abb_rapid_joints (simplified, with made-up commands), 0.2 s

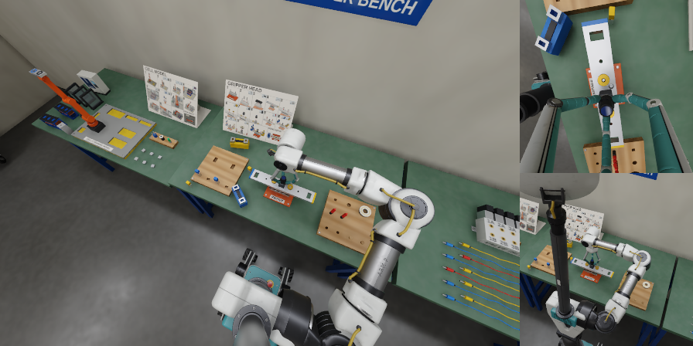R joints 114 14 -97 104 107 -84 127, 519 88 154, 0 0 -100, 78 -62 0, 25, tips 0 -19 199, 16 9 199, -17 10 199. Torso joints 289. Base. Camera 112 23 975, 43 19 -88, 41 -91 0
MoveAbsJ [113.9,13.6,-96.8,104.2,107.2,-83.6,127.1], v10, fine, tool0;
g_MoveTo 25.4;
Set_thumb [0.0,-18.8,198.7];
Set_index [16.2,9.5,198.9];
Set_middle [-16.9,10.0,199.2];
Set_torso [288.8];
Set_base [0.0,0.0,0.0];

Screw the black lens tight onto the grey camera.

MoveAbsJ [117.3,13.1,-100.2,104.1,110.0,-80.4,160.9], v80, fine, tool0;
g_MoveTo 10.7;
Set_thumb [0.0,-3.8,193.9];
Set_index [-4.4,-1.0,191.0];
Set_middle [2.4,-3.5,191.2];
Set_torso [287.8];
